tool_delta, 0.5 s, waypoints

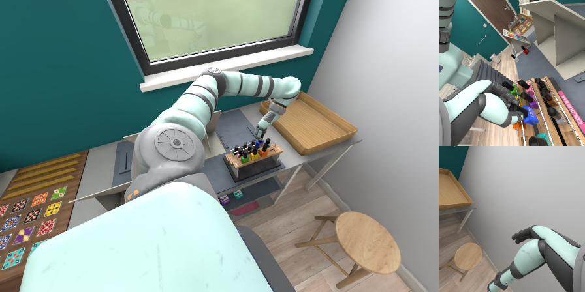R 506 115 -17, 0 100 0, 86 0 50, 81, tips 13 -10 103, 18 89 104, 3 90 105. L 156 468 445, 1 100 0, 74 -1 68, 12, tips 13 -27 105, 18 -51 105, 3 -51 105. Base. Head 60 48. Camera 673, -4 76 65, 100 6 0

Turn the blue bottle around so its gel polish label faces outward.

R501500500500500500500 L500500494499500424488t501485495i499510497m500504498 B500500500 E499500
